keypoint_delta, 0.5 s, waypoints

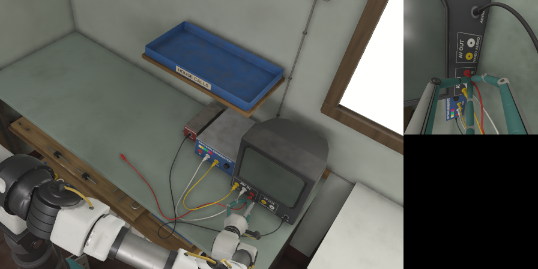R 272 1241 778, 37 39 84, -55 82 -14, 3, tips 0 -7 197, 8 2 198, -8 2 198. Base. Camera 1283, 6 74 67, 100 -8 0

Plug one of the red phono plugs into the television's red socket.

R503500506498504500503497501t500500500i495499499m506499498 B500500500
